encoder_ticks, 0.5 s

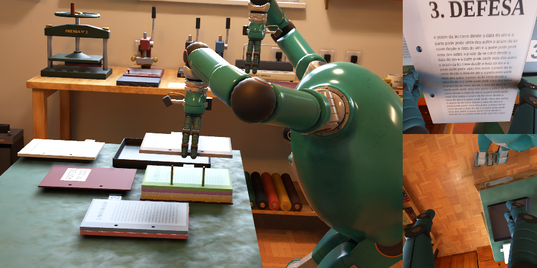R joints 137 89 -54 125 137 -112 -10, 309 -226 280, 0 0 -100, 0 100 0, 126, tips 0 -75 146, 12 74 147, -12 74 147. L joints 96 97 -45 128 111 -97 156, 389 288 128, 1 -1 -100, 13 -99 1, 126, tips 0 90 136, 12 -90 136, -12 -88 137. Torso joints 365. Base. Camera 69 1699 538, 20 -95 -25, -97 -22 5
3605,3057,1431,3467,3603,773,1936,126,0,-75,146,12,74,147,-12,74,147,3144,3156,1532,3507,3306,942,3828,126,0,90,136,12,-90,136,-12,-88,137,365,0,0,2048

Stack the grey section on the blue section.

3605,3058,1431,3468,3603,773,1936,126,0,-75,146,12,74,147,-12,74,147,3053,3294,1514,3348,3305,971,3541,126,0,61,147,12,-65,146,-12,-67,146,365,0,0,2048
